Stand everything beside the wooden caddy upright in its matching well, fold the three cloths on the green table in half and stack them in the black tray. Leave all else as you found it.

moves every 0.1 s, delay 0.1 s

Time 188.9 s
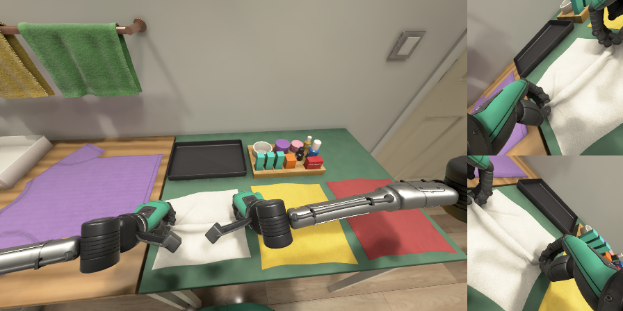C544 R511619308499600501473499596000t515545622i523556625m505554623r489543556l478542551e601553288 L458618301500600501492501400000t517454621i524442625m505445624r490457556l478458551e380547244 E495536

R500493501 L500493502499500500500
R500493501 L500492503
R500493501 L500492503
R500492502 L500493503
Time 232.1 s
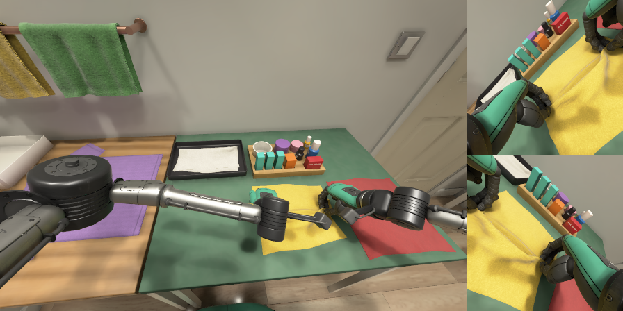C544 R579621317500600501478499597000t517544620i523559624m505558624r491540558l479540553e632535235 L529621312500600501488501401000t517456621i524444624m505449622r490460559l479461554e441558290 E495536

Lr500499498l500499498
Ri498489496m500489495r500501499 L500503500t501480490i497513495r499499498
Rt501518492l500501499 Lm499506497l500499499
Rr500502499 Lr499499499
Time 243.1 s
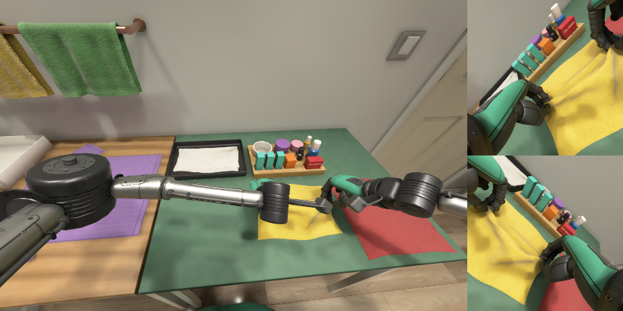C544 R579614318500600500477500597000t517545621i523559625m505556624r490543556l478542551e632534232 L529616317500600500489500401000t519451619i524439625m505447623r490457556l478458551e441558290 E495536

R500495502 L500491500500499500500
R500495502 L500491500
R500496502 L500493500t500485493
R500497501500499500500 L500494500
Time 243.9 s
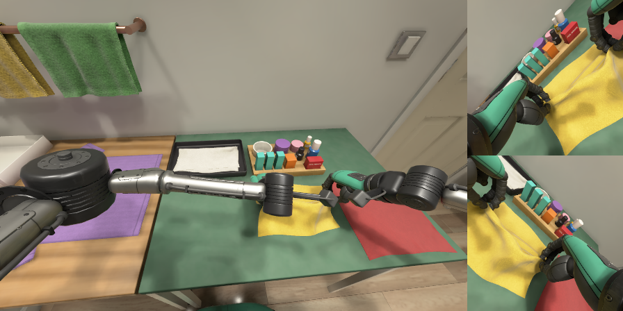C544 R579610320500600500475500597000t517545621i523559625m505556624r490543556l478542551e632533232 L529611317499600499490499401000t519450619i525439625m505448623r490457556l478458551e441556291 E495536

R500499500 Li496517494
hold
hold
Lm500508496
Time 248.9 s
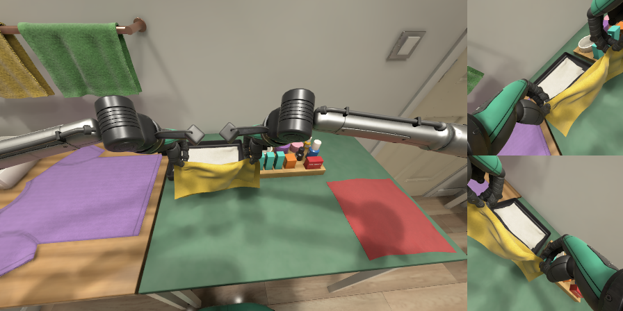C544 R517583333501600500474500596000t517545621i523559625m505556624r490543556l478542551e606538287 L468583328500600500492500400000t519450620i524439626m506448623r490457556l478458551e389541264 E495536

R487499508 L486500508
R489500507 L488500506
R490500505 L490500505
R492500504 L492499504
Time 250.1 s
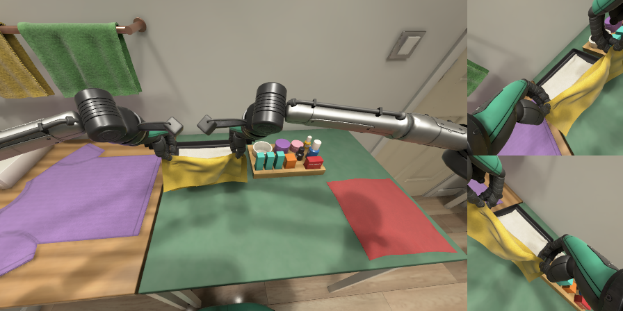C544 R509583338500600500474500596000t517545621i523559625m505556624r490543556l478542551e598537293 L459583333500600500492500400000t519450620i524439626m506448623r490457556l478458551e386541260 E495536

hold
hold
hold
R500499501
R499499502 L499499501
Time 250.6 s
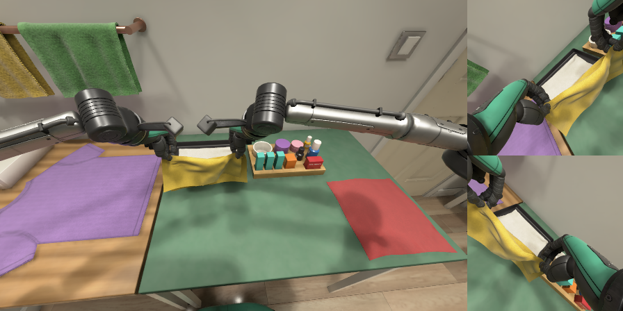C544 R509583338500600500474500596000t517545621i523559625m505556624r490543556l478542551e598537293 L459583333500600500492500400000t519450620i524439626m506448623r490457556l478458551e386541260 E495536

R499500503 L499500503
R499500504 L499500505
R500501507 L499500507
R499500509 L498500508
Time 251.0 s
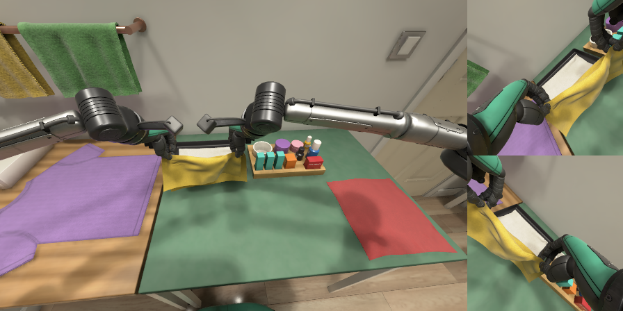C544 R508583339500600500474500596000t517545621i523559625m505556624r490543556l478542551e597537293 L459583334500600500492500400000t519450620i524439626m506448623r490457556l478458551e387541260 E495536

R499501510 L498501510
R499501511 L497501511
R499501513 L497501513
R498501514 L497500513e503497505
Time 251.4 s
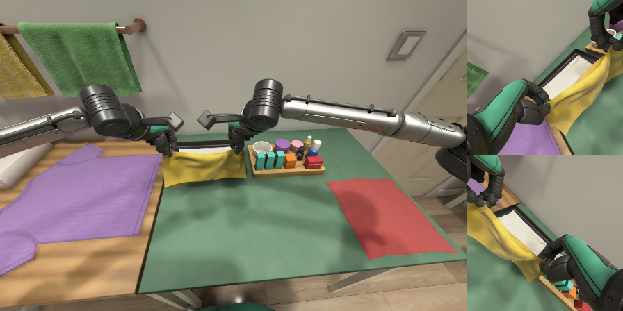C544 R508583344500600500474500596000t517545621i523559625m505556624r490543556l478542551e595538294 L457583339500600500492500400000t519450620i524439626m506448623r490457556l478458551e388541262 E495536

R498501514 L497501514
R499501514 L497500514
R499501514500500501500 L497501514
R498501513 L497500514
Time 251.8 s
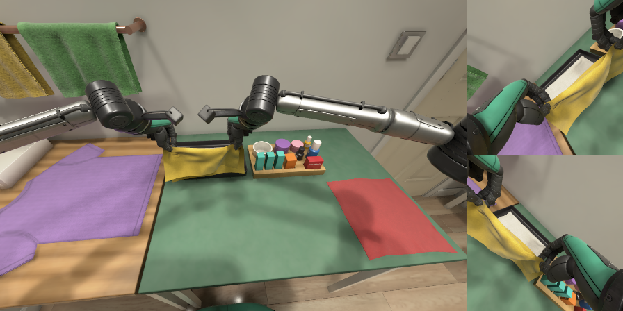C544 R507584350500600500474500596000t517545621i523559625m505556624r490543556l478542551e593538295 L456583344500600500492500400000t519450620i524439626m506448623r490457556l478458551e390541264 E495536

R498501513 L497501514500501500500
R498501514e495497503 L497501513
R498502514 L497503513
R498504513 L497504513
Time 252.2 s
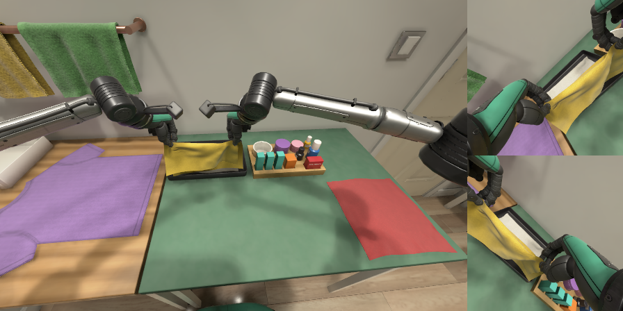C544 R507584354500600500474500596000t517545621i523559625m505556624r490543556l478542551e591538296 L455584349500600500492500400000t519450620i524439626m506448623r490457556l478458551e391541266 E495536

R499507511 L498506512
R499509511 L498508510
R499510509 L499510509
R500511508 L498511508
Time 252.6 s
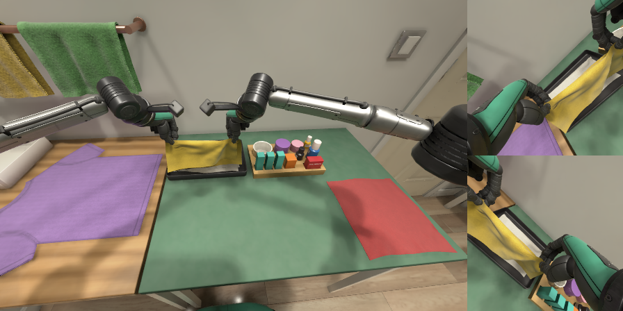C544 R506587359500600500474500596000t517545621i523559625m505556624r490543556l478542551e589539297 L454586354500600500491500400000t519450620i524439626m506448623r490457556l478458551e393542268 E495536

R500511507 L499511507
R499512507 L499512506
R499512507 L500512507
R499512507 L499512507
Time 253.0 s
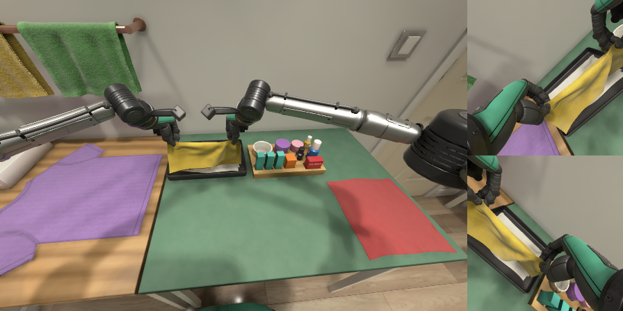C544 R506592363500600500474500596000t517545621i523559625m505556624r490543556l478542551e587542298 L454591358500600500492500400000t519450620i524439626m506448623r490457556l478458551e395545270 E495536

R500511508 L499511508
R499511508 L499511508
R499510509 L500511508e505501505
R499510509 L499511508
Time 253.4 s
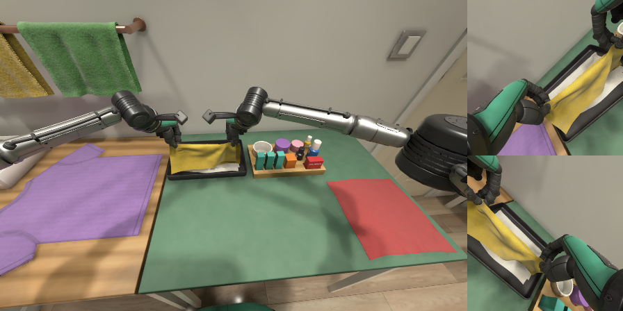C544 R506596366500600500474500596000t517545621i523559625m505556624r490543556l478542551e585543299 L454595361501600500492500400000t519450620i524439626m506448623r490457556l478458551e396546271 E495536

R500510509 L499510509
R499510509 L499511509
R499510509 L499510510
R499509510 L499509510
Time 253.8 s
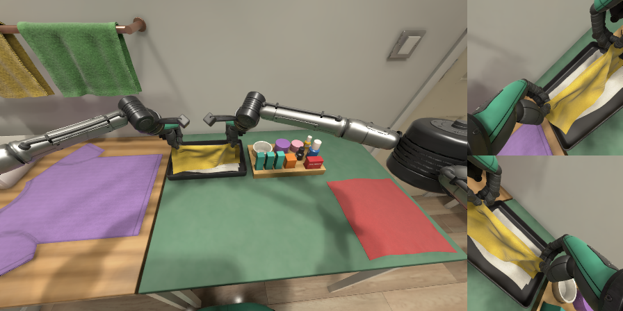C544 R505601370500600500474500596000t517545621i523559625m505556624r490543556l478542551e582546299 L453600365500600500492500400000t519450620i524439626m506448623r490457556l478458551e399548273 E495536

R499509510 L499509510
R499509510 L499510510
R499510509e492501502 L499510510
R499510510 L499510509
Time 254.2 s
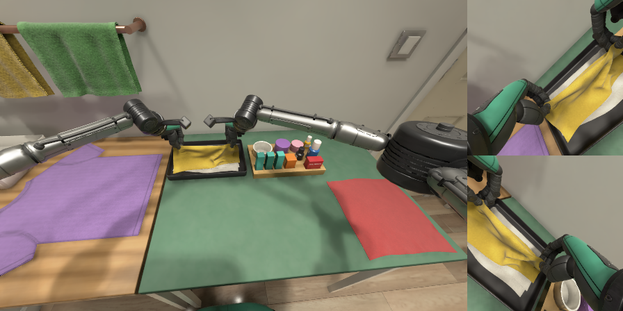C544 R505604373500600500474500596000t517545621i523559625m505556624r490543556l478542551e580547300 L453604369501600500492500400000t519450620i524439626m506448623r490457556l478458551e401549275 E495536

R498509510 L499509510
R499509510 L499509510
R499509510 L499509510
R499509510 L500509510
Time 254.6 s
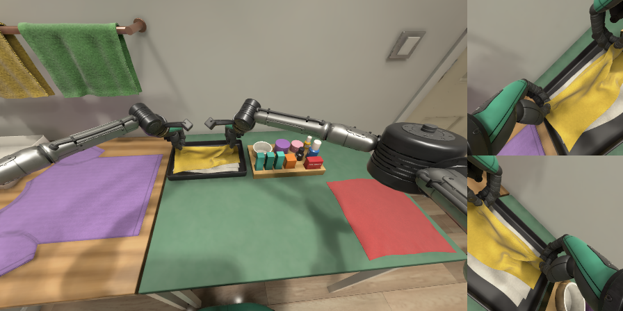C544 R504609378500600500474500596000t517545621i523559625m505556624r490543556l478542551e576548301 L453608373501600500492500400000t519450620i524439626m506448623r490457556l478458551e404551277 E495536

R499508510 L500510509
R499508509 L499509508
R499508508 L499508507
R499507506 L499506507
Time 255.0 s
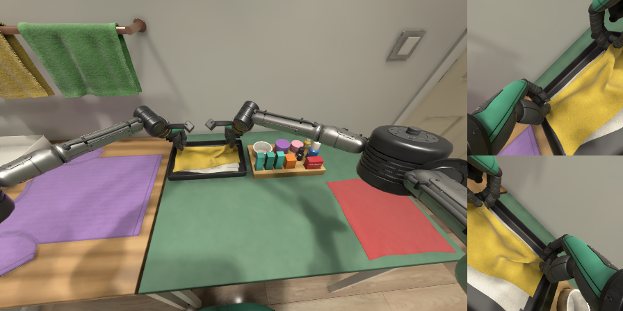C544 R504612382500600500474500596000t517545621i523559625m505556624r490543556l478542551e572550301 L452612377501600500492500400000t519450620i524439626m506448623r490457556l478458551e408552279 E495536

R499505505 L500505505
R500504504 L500504504
L500503502
R500501501 L500501502
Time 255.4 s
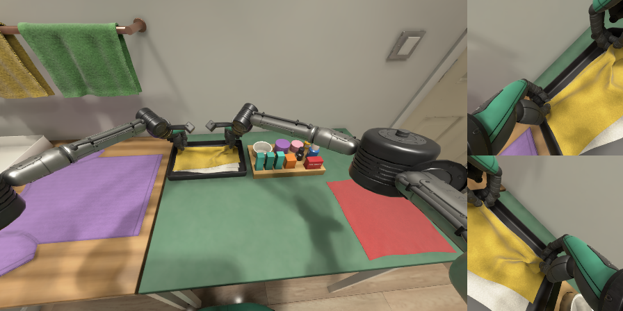C544 R504615384500600500474500596000t517545621i523559625m505556624r490543556l478542551e569551301 L452614379501600500492500400000t519450620i524439626m506448623r490457556l478458551e410553280 E495536

hold
L500500500
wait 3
L500499499
R500498499
R500497497 L500498498
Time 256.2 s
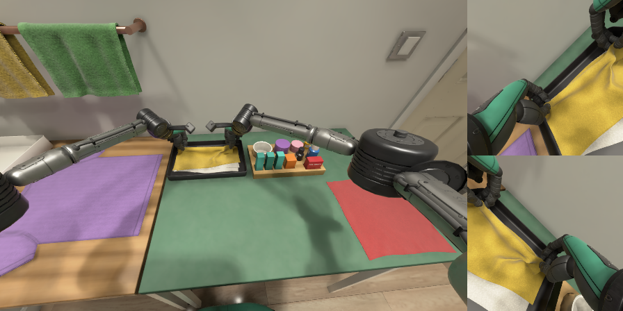C544 R504615384500600500474500596000t517545621i523559625m505556624r490543556l478542551e569552301 L452615380501600500492500400000t519450620i524439626m506448623r490457556l478458551e410554281 E495536

R500496495 L500497498
R501495493 L501496497
R501494492 L501495496
R501493491 L501495495
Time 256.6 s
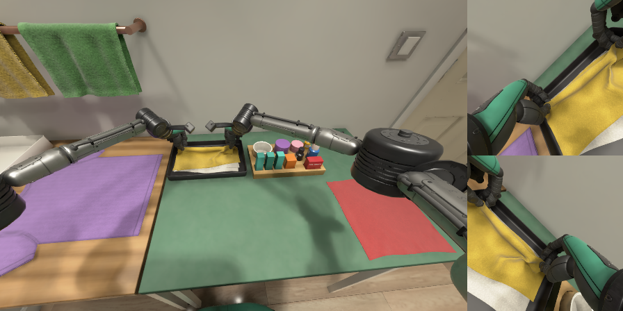C544 R504614383500600500474500596000t517545621i523559625m505556624r490543556l478542551e571551301 L452614379501600500492500400000t519450620i524439626m506448623r490457556l478458551e409553280 E495536

R501493490 L500495495499500500500
R501492490 L500495495
R501493490 L501494495
R501493490 L501494495
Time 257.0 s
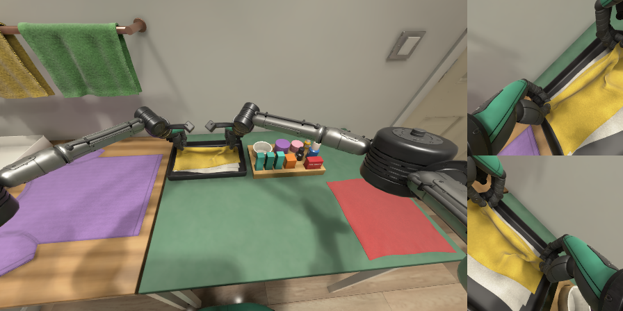C544 R504611379500600500474500596000t517545621i523559625m505556624r490543556l478542551e575550301 L452612377501600499492500400000t519450620i524439626m506448623r490457556l478458551e408553279 E495536

R501493490e507493500 L501494495
R501492491 L500495495
R500492490 L500495496500500501500
R501493490 L500497497
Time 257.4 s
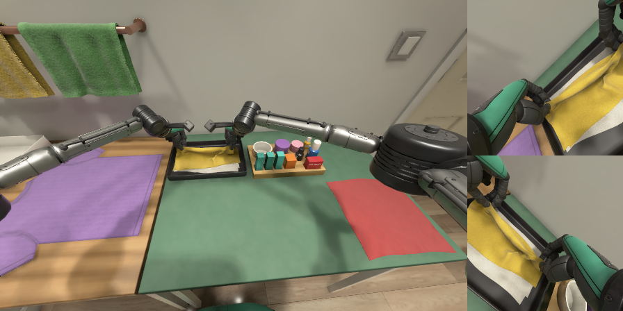C544 R504608375500600500474499596000t517545621i523559625m505556624r490543556l478542551e578548300 L453610375501600499492500400000t519450620i524439626m506448623r490457556l478458551e406552278 E495536

R501493491
R501497494 L500502500
R501501498 L500503503
R500506503499500499500 L499505504
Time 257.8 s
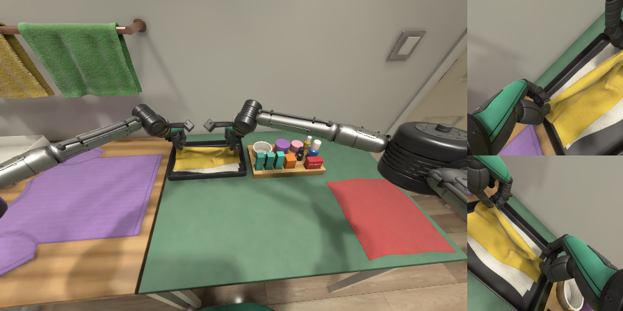C544 R504606372499600500474500596000t517545621i523559625m505555624r490543556l478542551e580547300 L453609374500600499492499400000t519450620i524439626m506448623r490457556l478458551e406552278 E495536

R500508506 L499505505
R500510507 L499505504e503499503
R500509507 L499504504
R499509507 L499504504
